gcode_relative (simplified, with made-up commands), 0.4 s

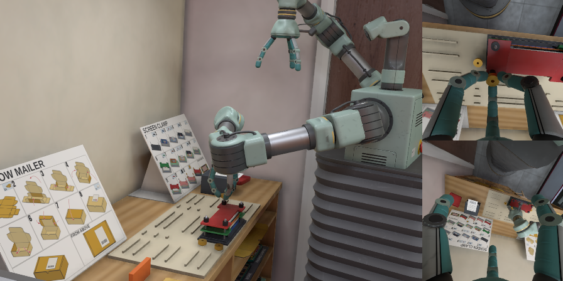R 382 2 512, 0 0 -100, 0 100 0, 142, tips 0 -82 147, 71 41 147, -71 41 147. L 451 220 99, 0 0 -100, -75 66 0, 19, tips 0 18 146, 15 -9 146, -15 -9 147. Base. Camera -282 1517 577, 51 -84 -20, -85 -53 6

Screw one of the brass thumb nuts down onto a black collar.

T2 G91 G1 X0.4 Y0.1 Z-5.3 A0.0 B0.0 C0.0 S4.4
